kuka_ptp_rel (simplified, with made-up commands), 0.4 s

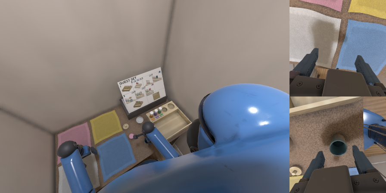R joints -12 -22 121 0 -100 101, 295 -173 97, 0 0 -100, -100 0 0, 71. L joints 4 -8 119 0 -111 -4, 377 236 147, 0 0 -100, 1 -100 0, 94. Torso joints 810. Base. Camera 96 -38 911, 55 -31 -77, -49 -87 0

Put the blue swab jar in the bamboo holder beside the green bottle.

R: PTP_REL {A1 -0.07, A2 -0.26, A3 -1.67, A4 0.02, A5 1.95, A6 0.07}
L: PTP_REL {A1 -0.08, A2 -0.04, A3 0.09, A4 -0.02, A5 -0.03, A6 0.07}
